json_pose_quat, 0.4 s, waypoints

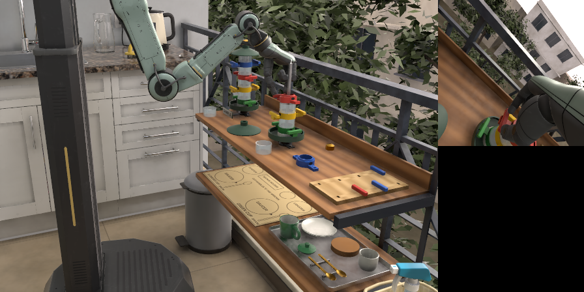R 601 -26 187, 5 -17 -98, 98 22 1, 14, tips 19 32 148, 20 78 150, 8 53 90, -13 49 80. Base. Camera 77 -1511 570, 19 91 -36, 98 -20 1
{"arm": {"position": [0.601, -0.026, 0.187], "rotation": [0.073, 0.623, 0.777, -0.050], "gripper": 0.014, "thumb": [0.019, 0.032, 0.148], "index": [0.020, 0.078, 0.150], "middle": [0.008, 0.053, 0.090], "ring": [-0.013, 0.049, 0.080]}, "base": [0.000, 0.000, 0.000]}

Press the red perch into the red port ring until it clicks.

{"arm": {"position": [0.601, -0.027, 0.169], "rotation": [0.067, 0.622, 0.778, -0.055], "thumb": [0.020, 0.032, 0.149], "index": [0.020, 0.080, 0.151]}}
